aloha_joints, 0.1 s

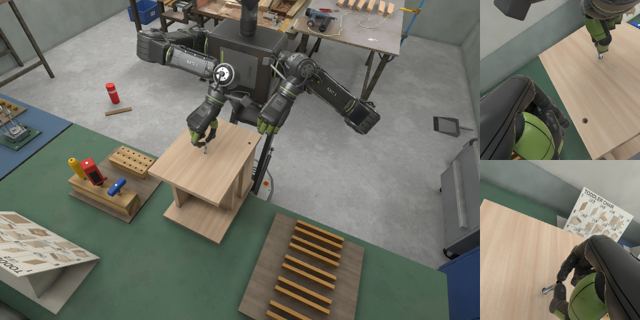R joints 111 1 -92 88 71 -98 106, 497 68 1146, 8 3 -100, 93 -37 6, 0, tips 16 36 106, 19 55 108, 7 44 68, -10 41 60, -21 40 54. L joints 76 65 -37 132 87 -95 59, 376 211 1174, -3 -21 -98, -99 13 0, 0, tips 21 -44 80, 18 -48 125, 7 -44 74, -10 -40 67, -22 -39 59. Torso joints 458. Base. Camera 995 379 1778, -60 -22 -77, -41 91 6
[1.324, 1.132, -0.644, 2.307, 1.512, -1.651, 1.031, 0.00, 0.021, -0.044, 0.080, 0.018, -0.048, 0.125, 0.007, -0.044, 0.074, -0.010, -0.040, 0.067, -0.022, -0.039, 0.059, 1.937, 0.024, -1.603, 1.532, 1.240, -1.715, 1.848, 0.00, 0.016, 0.036, 0.106, 0.019, 0.055, 0.108, 0.007, 0.044, 0.068, -0.010, 0.041, 0.060, -0.021, 0.040, 0.054, 0.458, 0.000, 0.000, 0.000]

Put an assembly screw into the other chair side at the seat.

[1.324, 1.132, -0.644, 2.307, 1.512, -1.651, 1.031, 0.00, 0.021, -0.045, 0.081, 0.017, -0.048, 0.124, 0.007, -0.044, 0.074, -0.010, -0.040, 0.066, -0.022, -0.039, 0.060, 1.923, 0.026, -1.612, 1.543, 1.227, -1.710, 1.862, 0.00, 0.017, 0.039, 0.105, 0.019, 0.053, 0.107, 0.007, 0.044, 0.067, -0.010, 0.042, 0.059, -0.021, 0.040, 0.054, 0.458, 0.000, 0.000, 0.000]
